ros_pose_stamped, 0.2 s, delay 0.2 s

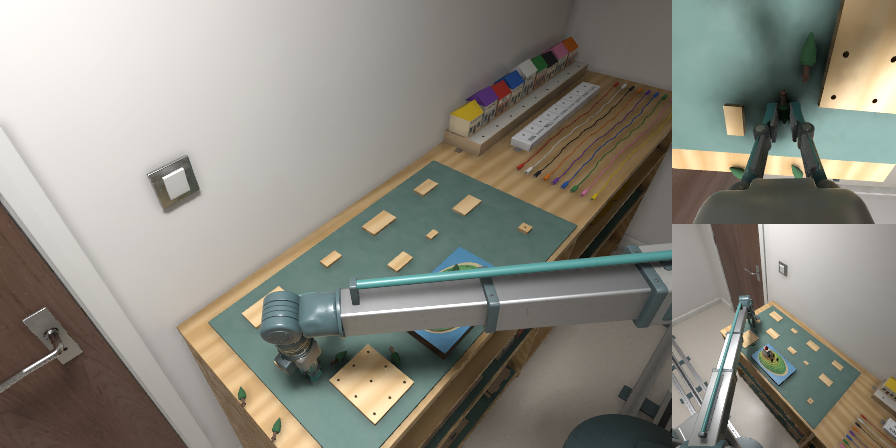R 663 600 856, 2 -15 -99, -99 -13 0, 15. Base. Camera 247 843 1696, 56 -48 -68, -69 -72 -7
pose: {position: {x: 0.6630, y: 0.6003, z: 0.8562}, orientation: {x: 0.750, y: -0.657, z: 0.058, w: 0.051}}
gripper: {position: 0.0148}
base: {forward: 0.0000, left: 0.0000, turn_left: 0.000}

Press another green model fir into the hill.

pose: {position: {x: 0.6814, y: 0.5779, z: 0.9351}, orientation: {x: 0.743, y: -0.668, z: -0.024, w: -0.036}}
gripper: {position: 0.0000}
